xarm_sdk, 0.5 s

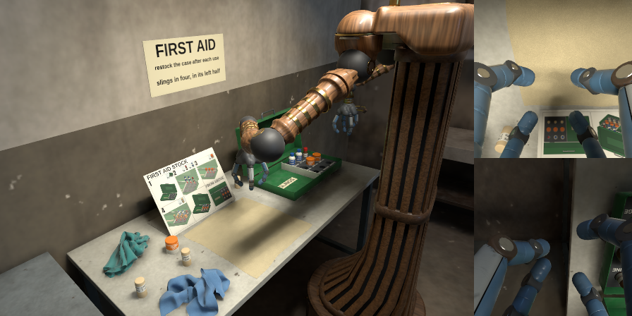R 348 -550 989, 0 0 -100, 79 62 0, 52, tips 0 -19 179, 52 0 179, 0 52 179, -17 0 179. L 498 320 966, 0 -1 -100, -62 79 0, 68, tips 0 44 179, 44 0 179, 0 -44 179, -44 0 179. Base. Camera -279 1429 1678, 56 -73 -40, -81 -59 -5
right.set_servo_cartesian([347.7, -550.3, 988.7, -179.9, -0.1, 128.3])
right.set_gripper_position(226)
right.move_thumb(0.0, -19.4, 179.1)
right.move_index(52.5, 0.2, 179.0)
right.move_middle(0.2, 52.1, 178.5)
right.move_ring(-17.3, -0.1, 178.9)
left.set_servo_cartesian([497.8, 319.8, 966.4, -179.7, -0.1, -141.9])
left.set_gripper_position(296)
left.move_thumb(0.0, 43.6, 178.7)
left.move_index(44.0, 0.1, 178.5)
left.move_middle(-0.5, -44.2, 179.0)
left.move_ring(-43.9, 0.3, 178.8)
base.move(0.0, 0.0, 0.0)

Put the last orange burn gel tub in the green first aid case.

right.set_servo_cartesian([347.6, -550.2, 988.7, -179.9, -0.1, 128.3])
right.set_gripper_position(228)
right.move_thumb(0.0, -19.3, 179.0)
right.move_index(52.3, 0.3, 179.0)
right.move_middle(0.3, 52.0, 178.6)
right.move_ring(-16.8, -0.2, 178.9)
left.set_servo_cartesian([537.6, 414.1, 956.4, -179.7, 0.2, -141.8])
left.set_gripper_position(295)
left.move_thumb(0.0, 43.1, 178.6)
left.move_index(44.1, 0.1, 178.5)
left.move_middle(-0.5, -44.3, 178.9)
left.move_ring(-43.5, 0.3, 178.8)
base.move(0.0, -0.1, 0.0)
